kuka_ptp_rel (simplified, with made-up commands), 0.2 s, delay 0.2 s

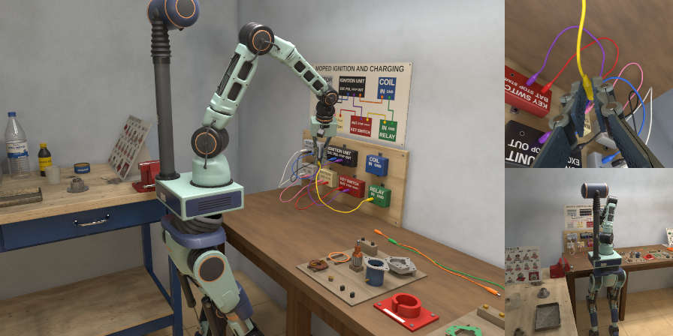R joints 42 20 36 111 10 45 -74, 503 -10 239, 17 29 -94, -85 52 1, 11. Torso joints 405. Base. Camera -521 -1186 599, 50 83 -25, 86 -52 0

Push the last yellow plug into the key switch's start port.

PTP_REL {A1 -5.73, A2 0.20, A3 -5.44, A4 -0.96, A5 -2.56, A6 -3.65, A7 15.32}
GRIP(0.1)
